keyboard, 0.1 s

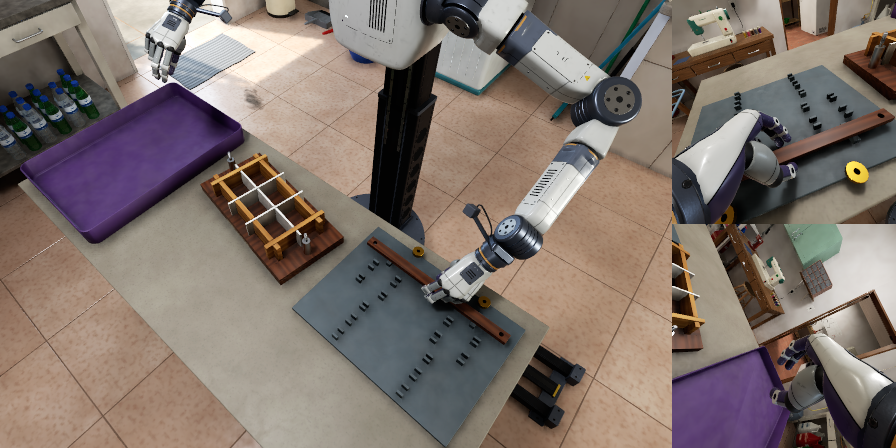R -442 619 944, -41 88 -24, -12 -31 -94, 37, tips 15 21 124, 24 72 125, 6 73 125, -10 40 66, -21 39 60. L 223 866 465, -30 91 28, 68 0 73, 33, tips 15 -23 124, 24 -71 125, 6 -71 126, -10 -40 66, -22 -39 59. Base. Camera 905, -1 80 60, 100 1 0

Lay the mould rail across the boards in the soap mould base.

L> f1 s1 x10 thumb 0 -8 0 index 0 7 0 middle 0 8 0
